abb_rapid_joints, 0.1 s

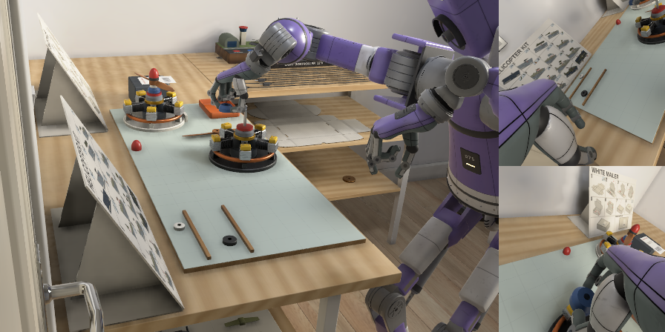R joints 137 88 -89 122 58 -101 105, 456 -447 160, 20 6 -98, 29 -96 0, 19, tips 17 23 107, 17 68 108, 6 44 64, -10 42 57. L joints 150 51 -95 121 99 -61 23, 462 70 214, 0 0 -100, -65 76 0, 18, tips 15 -25 125, 15 -70 126, 6 -44 74, -10 -40 66. Torso joints 312. Base. Camera 1300 679 675, -58 -70 -43, -79 62 6
T_ROB_R: MoveAbsJ [136.6,87.8,-89.1,122.4,58.5,-100.5,105.3], vmax, fine, tool0;
T_ROB_R: g_MoveTo 18.7;
T_ROB_R: Set_thumb [17.4,22.6,106.9];
T_ROB_R: Set_index [17.1,68.4,108.1];
T_ROB_R: Set_middle [6.3,44.3,64.0];
T_ROB_R: Set_ring [-9.8,41.9,56.8];
T_ROB_L: MoveAbsJ [150.2,51.4,-94.9,120.7,98.6,-60.5,23.2], vmax, fine, tool0;
T_ROB_L: g_MoveTo 17.5;
T_ROB_L: Set_thumb [15.0,-24.6,124.5];
T_ROB_L: Set_index [14.9,-70.3,125.8];
T_ROB_L: Set_middle [6.1,-43.9,74.2];
T_ROB_L: Set_ring [-9.8,-40.1,65.8];
Set_torso [312.3];
Set_base [0.0,0.0,0.0];

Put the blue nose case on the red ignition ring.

T_ROB_R: MoveAbsJ [139.9,95.6,-86.9,129.8,61.5,-105.0,103.3], vmax, fine, tool0;
T_ROB_R: g_MoveTo 3.7;
T_ROB_R: Set_thumb [16.8,32.4,102.9];
T_ROB_R: Set_index [19.3,55.8,102.6];
T_ROB_R: Set_middle [6.3,44.7,63.3];
T_ROB_R: Set_ring [-9.8,42.2,56.0];
T_ROB_L: MoveAbsJ [150.3,51.4,-94.9,120.6,98.6,-60.6,23.2], vmax, fine, tool0;
T_ROB_L: g_MoveTo 17.2;
T_ROB_L: Set_thumb [14.9,-24.7,124.5];
T_ROB_L: Set_index [14.7,-69.7,125.8];
T_ROB_L: Set_middle [5.9,-43.3,73.7];
T_ROB_L: Set_ring [-9.8,-40.3,65.1];
Set_base [-0.1,0.0,0.0];
